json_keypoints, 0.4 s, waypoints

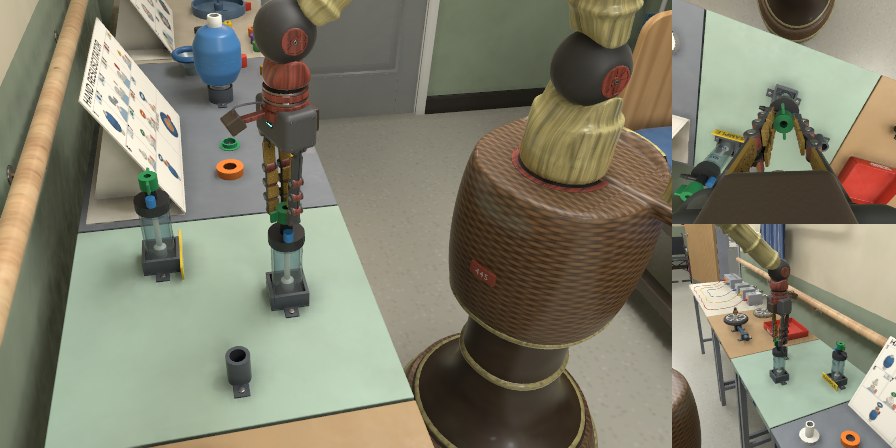R 549 -145 193, 1 0 -100, 7 100 0, 29. Camera 976 507 759, -50 -62 -61, -79 61 4
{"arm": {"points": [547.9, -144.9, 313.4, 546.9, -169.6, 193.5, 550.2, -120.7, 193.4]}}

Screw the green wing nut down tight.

{"arm": {"points": [548.3, -145.4, 313.3, 546.0, -188.4, 193.3, 551.9, -102.5, 193.3]}}
